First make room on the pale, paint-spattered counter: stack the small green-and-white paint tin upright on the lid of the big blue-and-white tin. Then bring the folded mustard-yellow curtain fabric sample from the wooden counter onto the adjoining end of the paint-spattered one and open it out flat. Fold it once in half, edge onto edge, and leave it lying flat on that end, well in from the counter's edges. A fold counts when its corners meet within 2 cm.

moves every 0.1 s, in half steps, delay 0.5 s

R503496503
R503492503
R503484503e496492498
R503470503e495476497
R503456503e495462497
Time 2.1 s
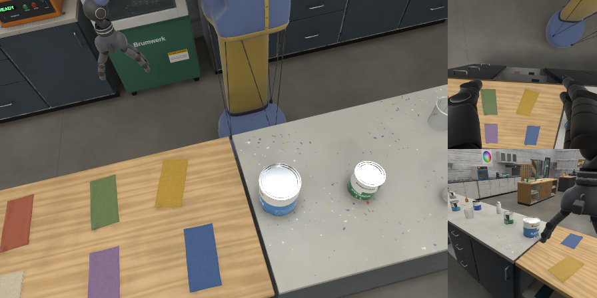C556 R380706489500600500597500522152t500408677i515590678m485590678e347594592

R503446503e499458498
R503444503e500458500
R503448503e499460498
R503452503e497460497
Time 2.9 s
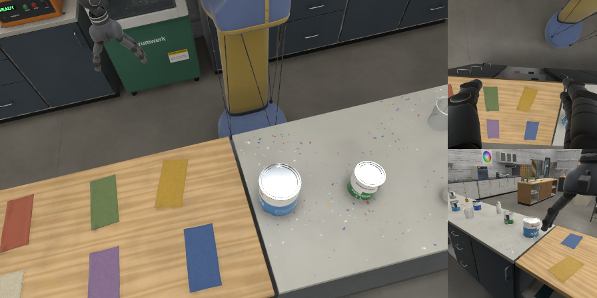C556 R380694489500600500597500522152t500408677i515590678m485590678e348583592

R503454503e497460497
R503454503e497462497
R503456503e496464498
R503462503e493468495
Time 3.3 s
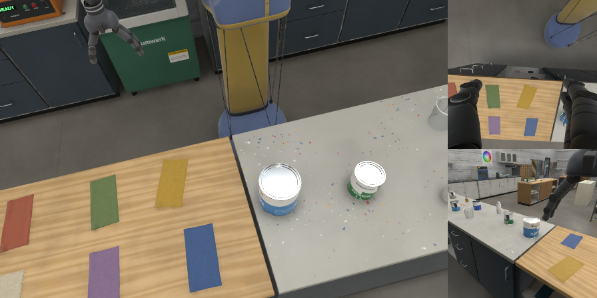C556 R380685489500600500597500522152t500408677i515590678m485590678e348574592

R503474503e490476495
hold
hold
hold
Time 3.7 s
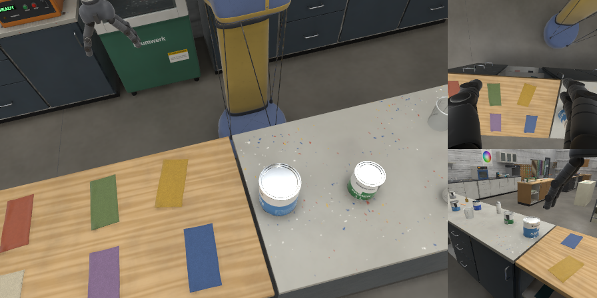C556 R380675489500600500597500522152t500408677i515590678m485590678e348565592

hold
hold
R517492504502500496500t500505500i500495500m500495500
R537492503502500490500
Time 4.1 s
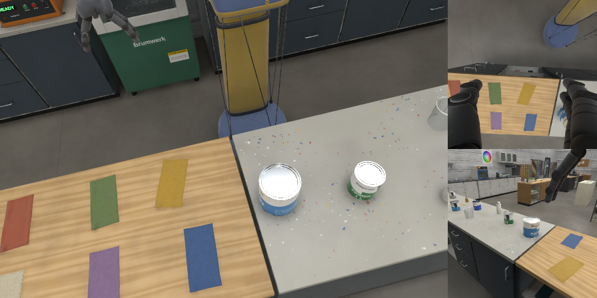C556 R380671489500600500597500522152t500408677i515590678m485590678e347559592

R559490502503500482500i500496500m500496500
R578488500505500475500t500504500i500496500m500496500
R591486502505500469500t500504500i500496500m500496500
R598486501506500466500
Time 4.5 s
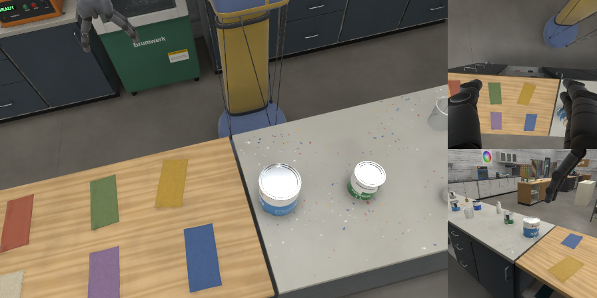C556 R380671489500600500597500522152t500408677i515590678m485590678e347559592

R602486500507500465500t500501500i500499500m500499500
R602488500507500465500t500511503i500492502m500492502
R602488500507500465500t500502500i500498500m500498500
R603488502507500465500t500510502i500492501m500492501
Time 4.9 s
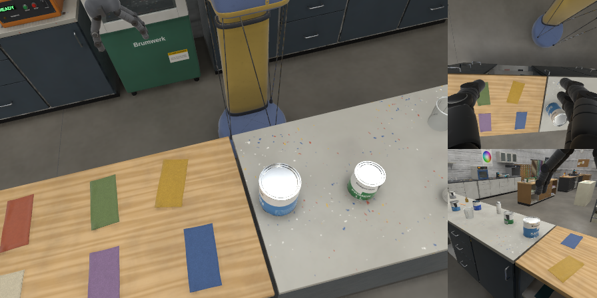C556 R393669488514599503596486522146t500415677i515583679m485583679e345563590

R603486502507500465500t500499499i500501499m500501499
R602488503507500465500t500495499i500504499m500504499
R598488501506500466500t500493498
R589488500505500469500
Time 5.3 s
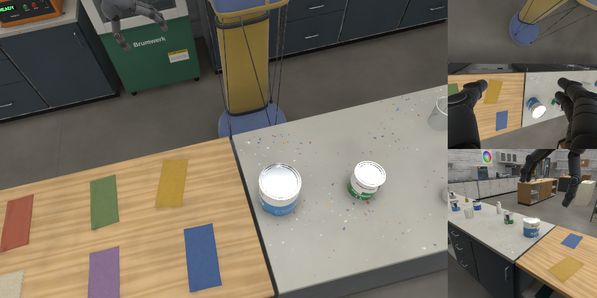C556 R414667489537593508590463520134t500422678i515578679m485578679e338574585

R571490503505500475500
R549494503503500482500
R527496504501500489500
R511496504
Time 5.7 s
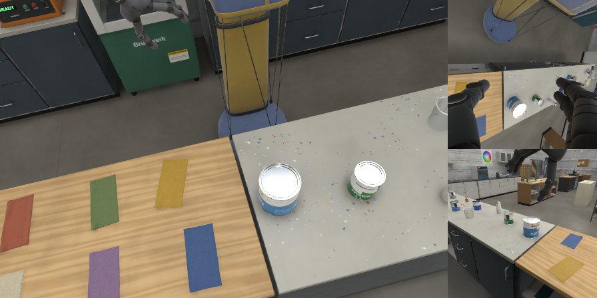C556 R436665489557581513579442518135t500421678i515578679m485578679e331590578

hold
hold
hold
hold
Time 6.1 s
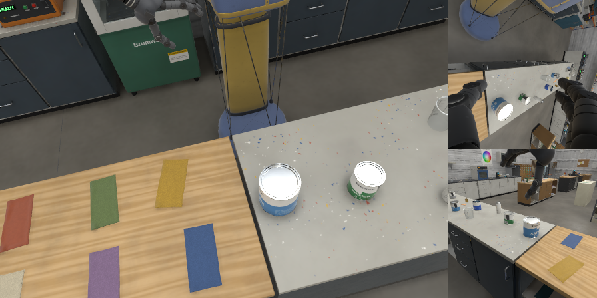C556 R448663489567572516571431516139t500418677i515580678m485580678e328602573

R505498503
R507496505
hold
hold
hold
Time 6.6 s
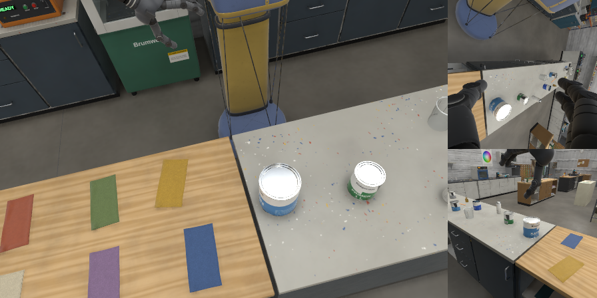C556 R449663489569571516569429516139t500418677i515580678m485580678e327605573

hold
R500498503
R498502504502502499500
R497506505503502497500
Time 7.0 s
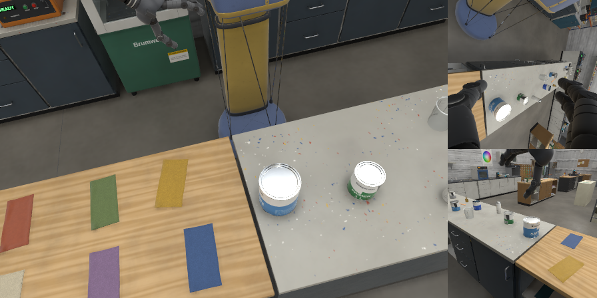C556 R450663489569571516569429516139t500418677i515580678m485580678e327605573

R495510507505502496500
R492512506506504495500
R494516508508504494500
R493520511508504494500
R496522511509502492500
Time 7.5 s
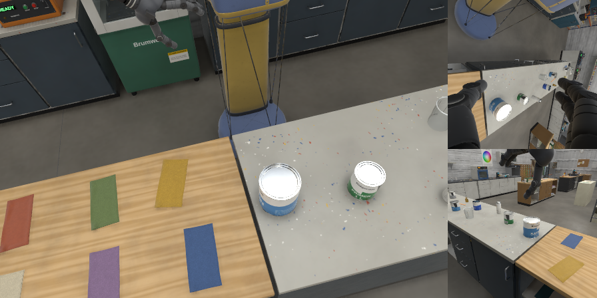C556 R449664489570570516569429515139t500418677i515580678m485580678e326606573

R499526511511502491500
R502528512511502491500
R506530513511500491500e491590489
R512528514511498491500e497584484
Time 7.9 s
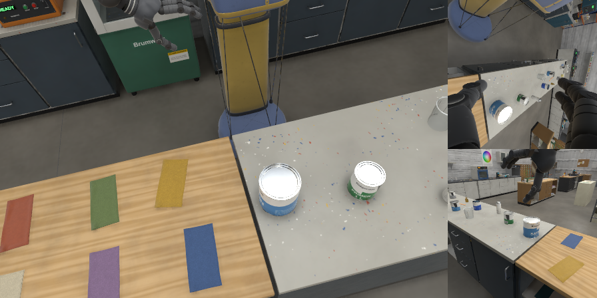C556 R447666490572567517566426510139t500418677i515580678m485580678e324615574

R514528514512498493500e501578483
R519528513512498493500e502574480
R522526513512496493500e509570479
R523524515512496493500e509566479
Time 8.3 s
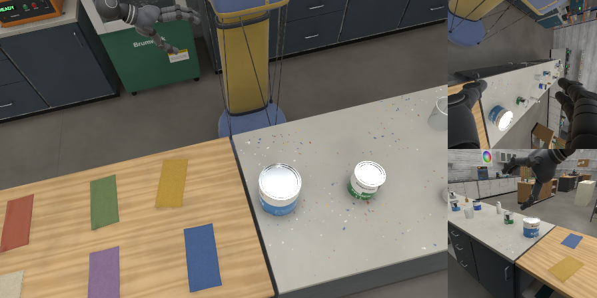C556 R446673492578560521561420502139t500418677i515580678m485580678e321631573

R524522513510496494500e512564480
R523520512510494494500
R523514512508494494500
R522510510506496495500e508532485
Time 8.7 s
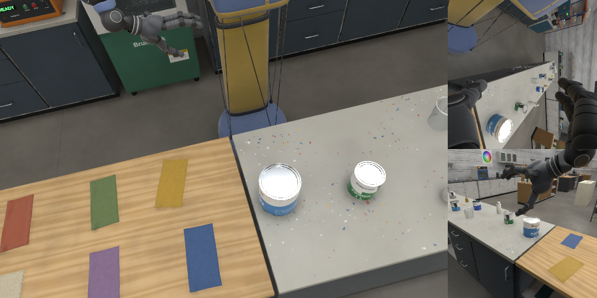C556 R449679494581553527555417496139t500418677i515580678m485580678e321649569

R519508510505496496500e510532487
R514506507
R510502505502498499500
R505500506
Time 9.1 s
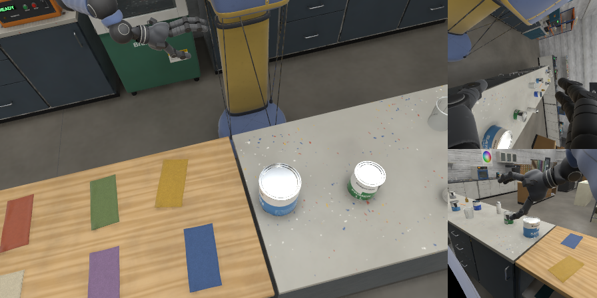C556 R454684497582546534551415491139t500418677i515580678m485580678e324664564

hold
hold
hold
hold
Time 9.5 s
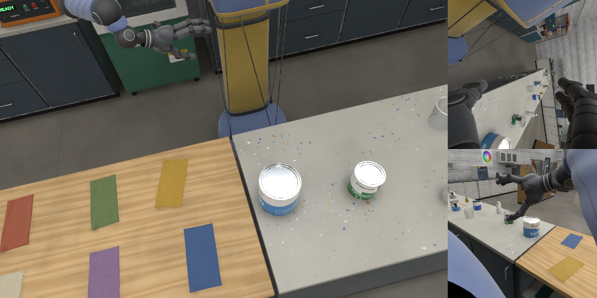C556 R457686498583543537549414490139t500418677i515580678m485580678e326671561

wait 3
R517504496494500502500t500497500i500503500m500503500e502494493
R537514487490502503500e506498482
R561524472483504504500t500498500e520528462
R578534463477504507500
R589540456471504509500
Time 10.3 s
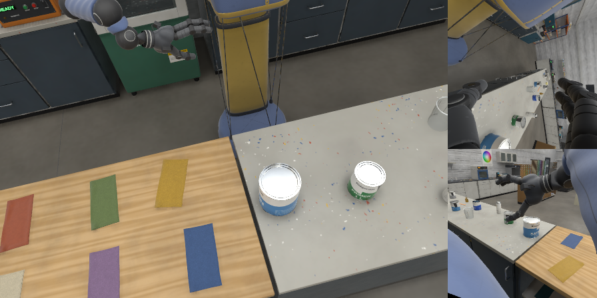C556 R457686498582542537549414489139t500418677i515580678m485580678e327671560

R592542454469506510500
R593542455469508510500e542536444
R594542457470508507500e539520447
R593544455468506509500e543528445
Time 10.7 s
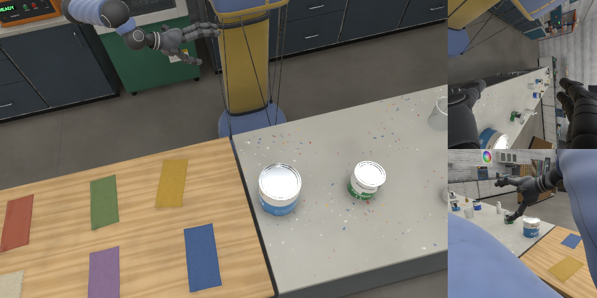C556 R463690495582546534551414495145t500415677i515583678m485583678e329674555

R593546455468506509500
R593544455468508509500
R593544455470508507500
R593544455471506509500
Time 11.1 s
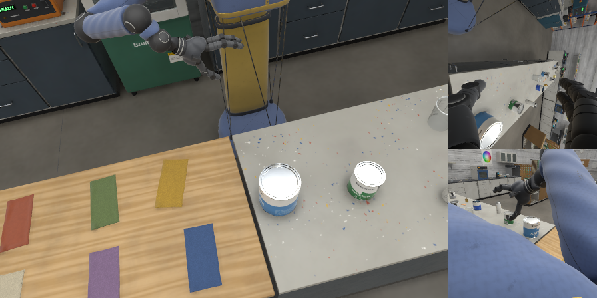C556 R485701483579558519557419512145t500415677i515583678m485583678e341687540

R593546455469506510500
R595546454468508509500
R594546457468508509500
R593546455468508509500
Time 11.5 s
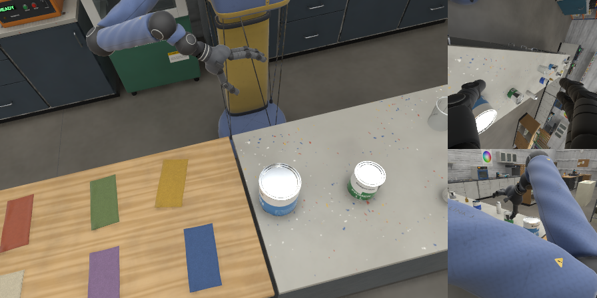C556 R504710473576565503562426527145t500415677i515583678m485583678e354695527

R593546455468508509500
R593546455468506509500
R593546455470506507500
R593548455470508507500
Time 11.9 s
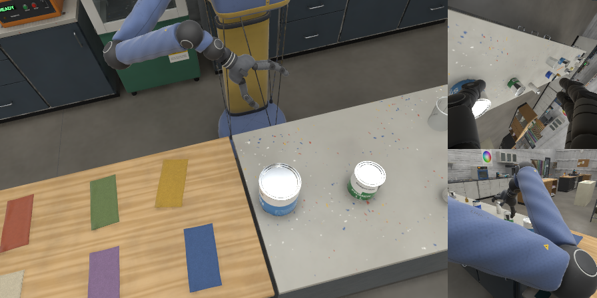C556 R521719464573568488566436539145t500415677i515583678m485583678e370705515

R593548455468508509500
R593548455468506509500
R593548455468506509500
R592550454470508507500e567552511
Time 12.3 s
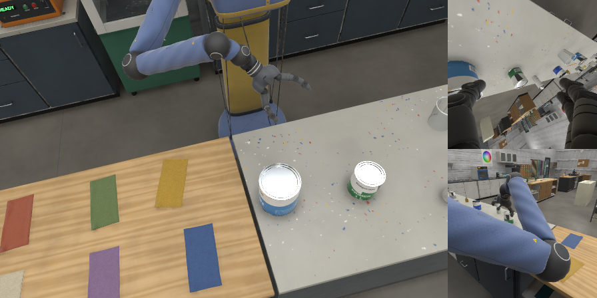C556 R541729454568567471571449549145t500415677i515583678m485583678e388714507

R593548453468508506500e562542508
R592548454468506506500e558528501
R590552455467506507500e558514491
R583554456467506507500e559496479
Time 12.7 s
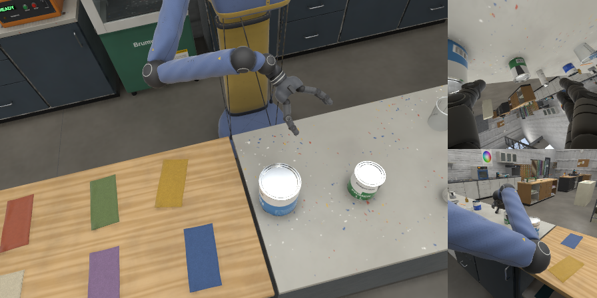C556 R563740443562563453576467556145t500415677i515583678m485583678e406725504

R577558458467506507500
R569566458473506505500e571504488
R560576457484504503500
R546588461493502501500
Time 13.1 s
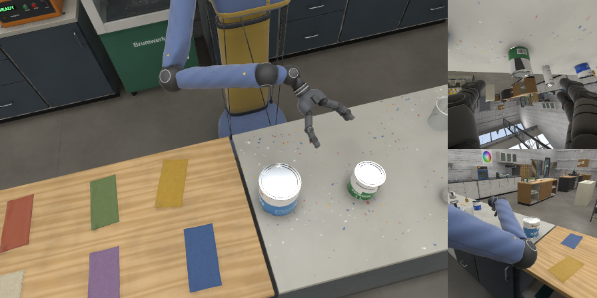C556 R583751432557555438579484559145t500415677i515583678m485583678e422733504

R532592463
R519582473
R511558483
R504532492
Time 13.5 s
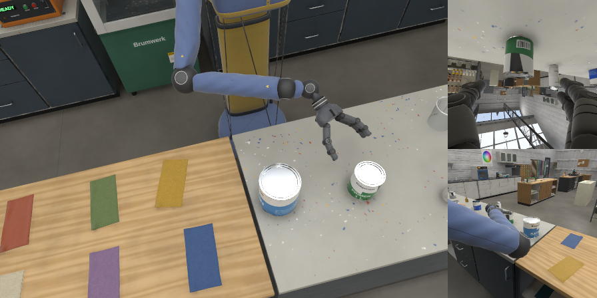C556 R599763423552544427582499558145t500415677i515583678m485583678e436732500

hold
R501500502
hold
hold
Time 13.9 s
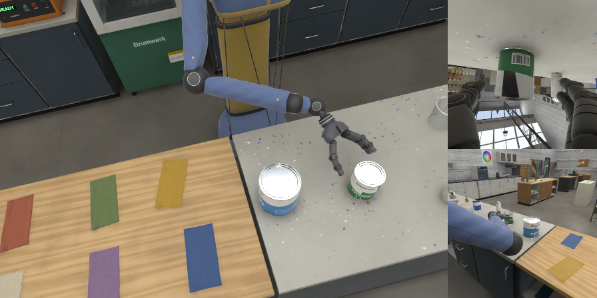C556 R606780415552543426582500557145t500415677i515583678m485583678e447736502

hold
hold
hold
R501496502
hold
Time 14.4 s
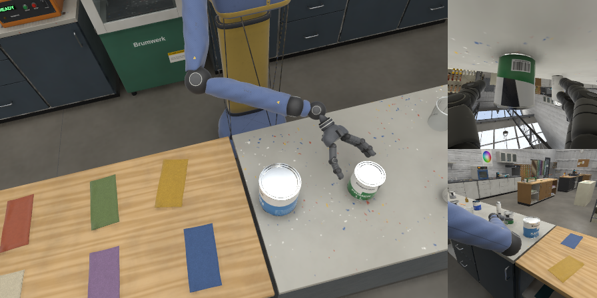C556 R606783414552543426582500557145t500415677i515583678m485583678e449737503

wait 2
R504506489t500503500
R507514471t500507501i500497501m500497501
R513520453t500503500i500499500m500499500
R518524443t500506501i500496501m500496501
R520520446t500509502i500493502m500493502e548488488
R524512454t500509502i500492502m500492502
R525504458t500493499i500502499m500502499
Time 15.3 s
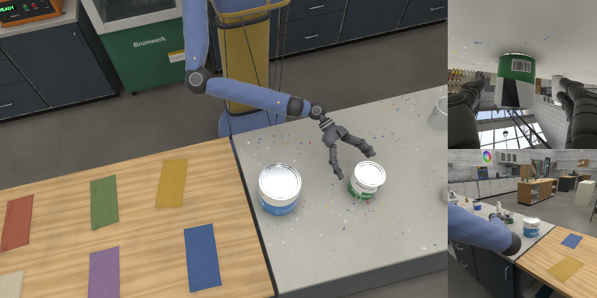C556 R606784413552543426582500557145t500416677i515583678m485583678e450737503

R527502461t500490498i500505498m500505498
R526502465
R524502472
R513500484
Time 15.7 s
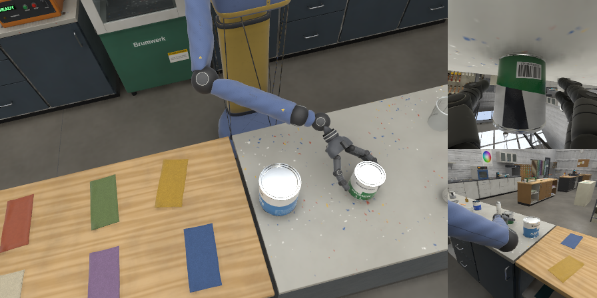C556 R609789404552543426582500557136t500422677i515580679m485580679e458736501

hold
hold
Rt500506500i500497500m500497500
Rt500507500i500496500m500496500
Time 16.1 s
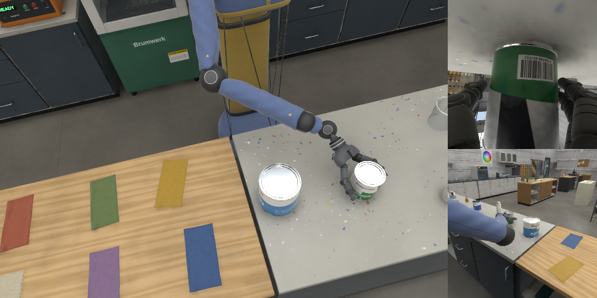C556 R614790394552543426582500557138t500419677i515580679m485580679e467733500

Ri500496500m500496500
Ri500496500m500496500
Ri500496500m500496500
R501496502t500501500i500496500m500496500
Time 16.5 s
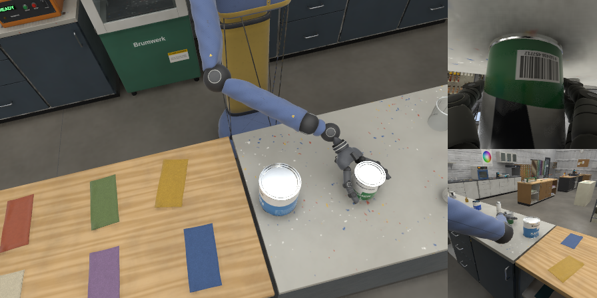C556 R617791391552543426582500557141t500417677i515581678m485581678e470733500

Rt500502500i500496500m500496500
Rt500503500i500496500m500496500
Rt500503500i500496500m500496500
Rt500503500i500496500m500496500
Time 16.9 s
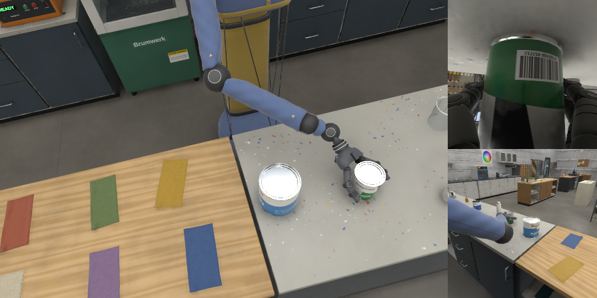C556 R617791391552543426582500557128t500424677i515575678m485575678e470733500

Rt500503500i500496500m500496500
Rt500503500i500496500m500496500
Rt500503500i500496500m500496500
Rt500503500i500496500m500501500
Rt500503500i500496500
Rt500503500i500496500
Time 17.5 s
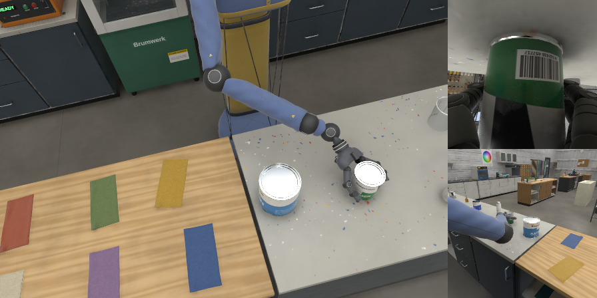C556 R617791391552543426582500557118t500429677i515569678m485569678e470733500

Rt500504500i500496500
Ri500496500
Rt500503500i500495500
Rt500503500i500495500
Ri500501500
Rt500502500i500501500
Rt500503500i500495500m500496500
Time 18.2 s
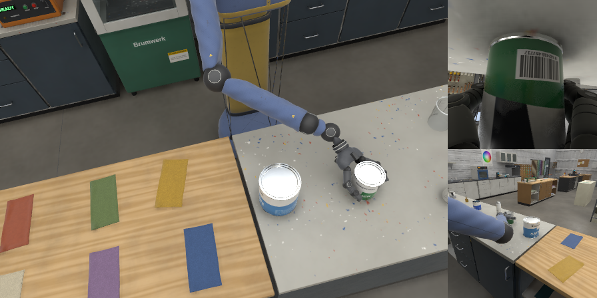C556 R617791391552543426582500557108t500434677i515561678m485568678e470733500

Rt500516500i500484500m500486501
Rt500528497i500475498m500476500
Rt500531496i500472497m500477500
Rt500532495i500467495
Rt500531496m500489500
R501496504500500500500i500467496
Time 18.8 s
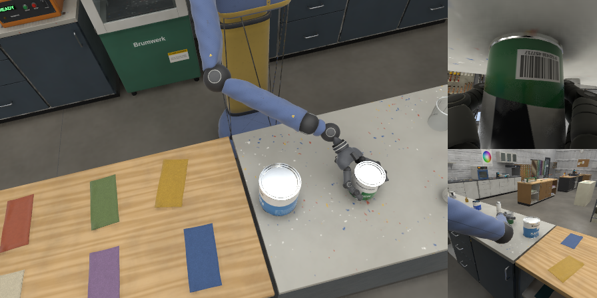C556 R617791391552543426582500557101t500439677i515559678m485566678e470733500

hold
hold
R501478504
R501456504
R504420502
